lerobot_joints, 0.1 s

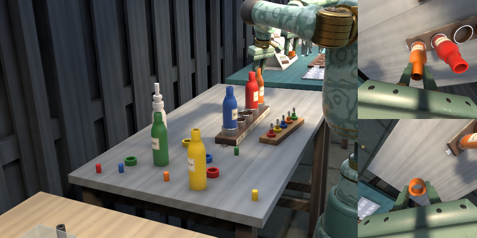R joints 110 48 -112 90 -111 91 -155, 532 -300 244, 12 -2 -99, 20 98 1, 41. L joints 103 -1 -113 71 118 -77 82, 527 -48 192, 20 -5 -98, 19 98 -1, 27. Torso joints 418. Base. Camera -559 1363 593, 71 -62 -32, -67 -74 -5
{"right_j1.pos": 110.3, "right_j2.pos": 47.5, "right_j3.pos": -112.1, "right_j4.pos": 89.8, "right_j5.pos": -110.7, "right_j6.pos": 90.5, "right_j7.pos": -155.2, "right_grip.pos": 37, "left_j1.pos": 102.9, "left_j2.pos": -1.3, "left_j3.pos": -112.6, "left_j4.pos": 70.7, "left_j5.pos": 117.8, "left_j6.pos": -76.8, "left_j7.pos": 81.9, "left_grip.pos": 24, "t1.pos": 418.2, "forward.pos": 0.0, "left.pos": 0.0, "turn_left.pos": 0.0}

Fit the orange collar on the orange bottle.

{"right_j1.pos": 110.2, "right_j2.pos": 47.5, "right_j3.pos": -112.1, "right_j4.pos": 89.7, "right_j5.pos": -110.7, "right_j6.pos": 90.5, "right_j7.pos": -155.2, "right_grip.pos": 28, "left_j1.pos": 102.7, "left_j2.pos": -1.5, "left_j3.pos": -112.6, "left_j4.pos": 70.4, "left_j5.pos": 117.8, "left_j6.pos": -76.8, "left_j7.pos": 81.7, "left_grip.pos": 52, "t1.pos": 418.2, "forward.pos": 0.0, "left.pos": -0.2, "turn_left.pos": 0.0}
